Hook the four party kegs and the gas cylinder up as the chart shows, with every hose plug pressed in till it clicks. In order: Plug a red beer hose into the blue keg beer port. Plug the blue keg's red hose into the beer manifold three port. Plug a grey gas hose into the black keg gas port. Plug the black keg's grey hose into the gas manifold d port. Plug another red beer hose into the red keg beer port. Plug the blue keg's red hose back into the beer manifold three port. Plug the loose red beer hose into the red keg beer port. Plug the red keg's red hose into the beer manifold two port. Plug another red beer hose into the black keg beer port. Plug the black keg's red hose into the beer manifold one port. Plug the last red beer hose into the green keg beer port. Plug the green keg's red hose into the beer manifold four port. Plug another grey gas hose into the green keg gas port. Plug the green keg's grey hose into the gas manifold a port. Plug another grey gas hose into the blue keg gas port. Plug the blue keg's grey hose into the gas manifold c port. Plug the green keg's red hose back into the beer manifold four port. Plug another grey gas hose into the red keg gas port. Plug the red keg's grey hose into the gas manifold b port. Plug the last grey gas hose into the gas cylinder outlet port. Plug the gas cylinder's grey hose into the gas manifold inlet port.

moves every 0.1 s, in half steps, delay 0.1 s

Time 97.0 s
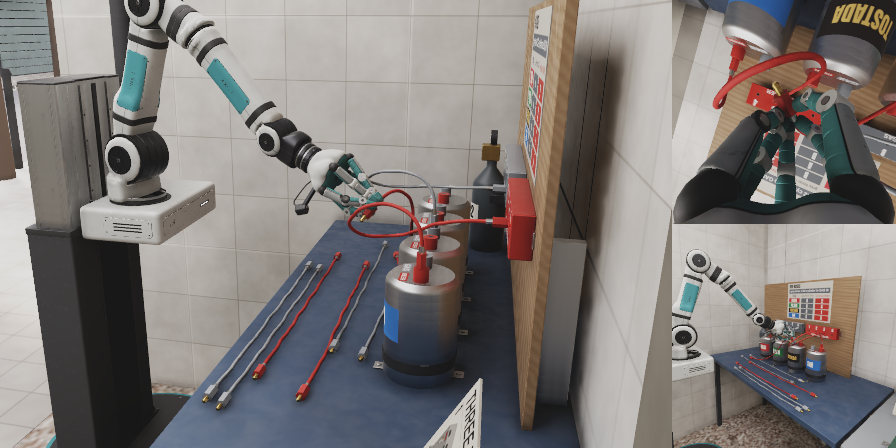C518 R523587560580540455560449562010t500491650i527492646m515515647r500509650l500500647e405493620

R552504493532496451500
R553506492534492455500
R555506491536488455500
R553510488535486461500
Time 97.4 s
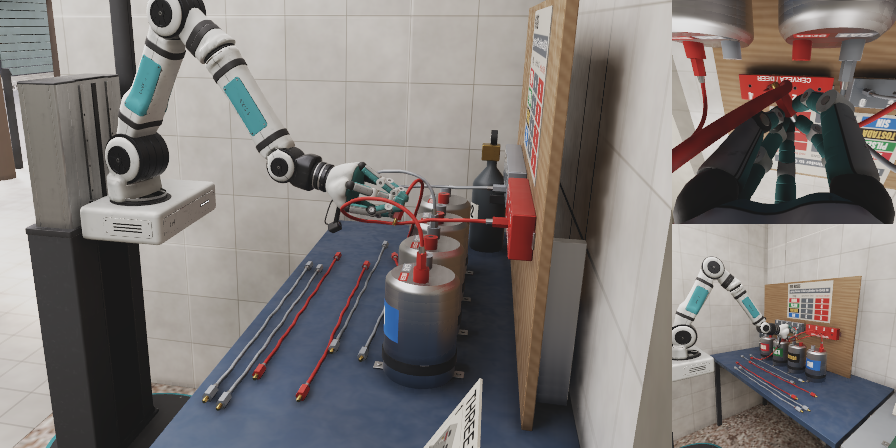C518 R536587559591519464535419547010t500491650i526492646m515515647r500509650l500500647e419499612

R550514487529486467500
R541510490523488475500
R524508493514492485500
R510502497507496491500
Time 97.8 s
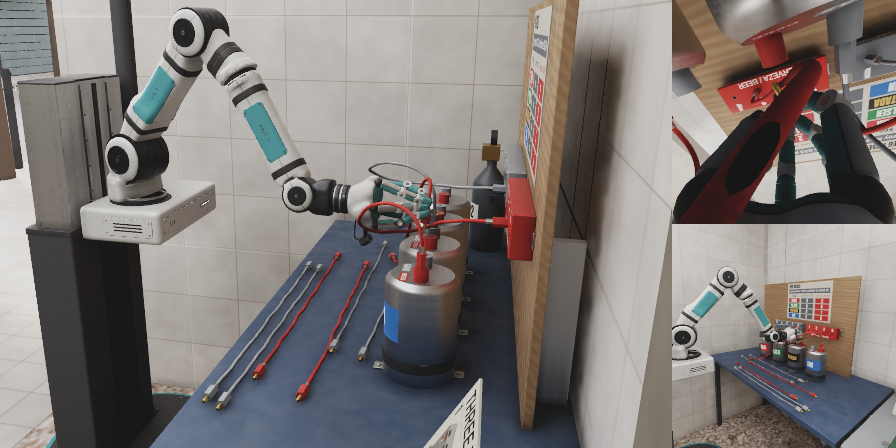C518 R547590557597502475510405529010t500491650i526492646m515515647r500509650l500500647e431508603

hold
hold
hold
hold
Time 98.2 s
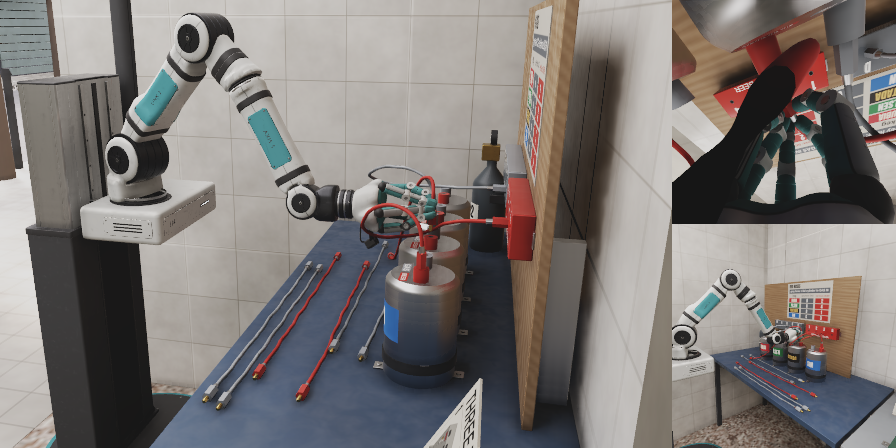C518 R549590557597499477506404527010t500491650i526492646m515515647r500509650l500500647e433510602

hold
hold
hold
hold
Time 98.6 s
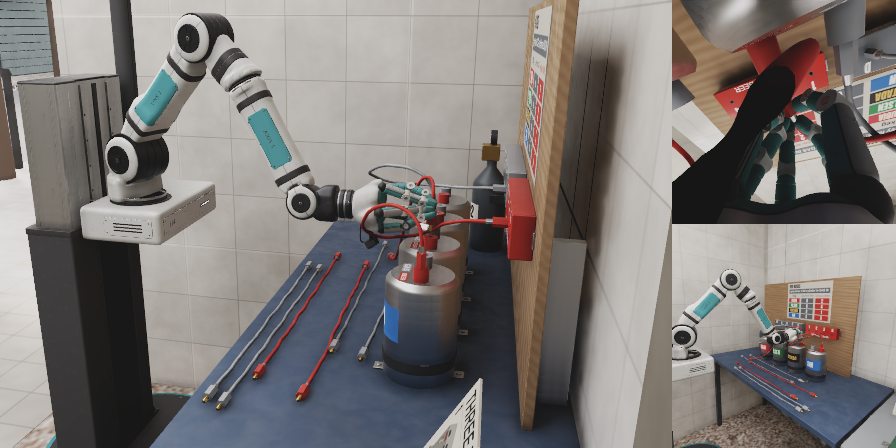C518 R549590557597499477506404527010t500491650i526492646m515515647r500509650l500500647e433510602

hold
hold
R497502499510500497500
R497508499517500493500
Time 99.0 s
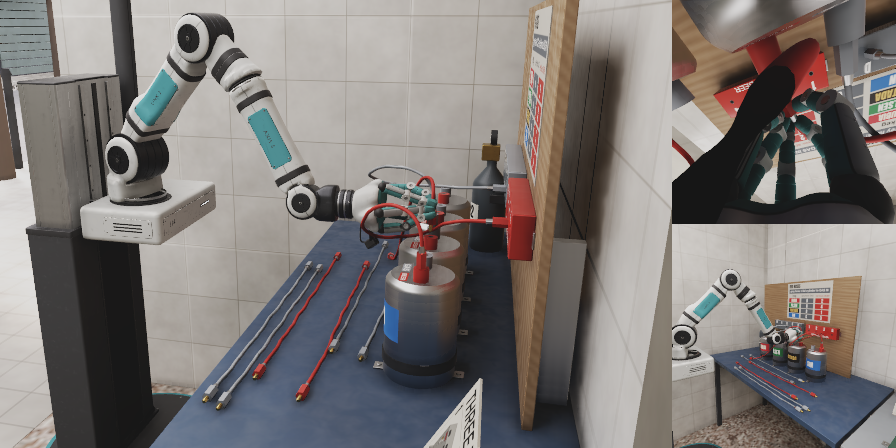C518 R549590557597499477506404527010t500491650i526492646m515515647r500509650l500501647e433510602

R499510498515500494500
R499508498509500495500
R497508499505500497500
R497510499
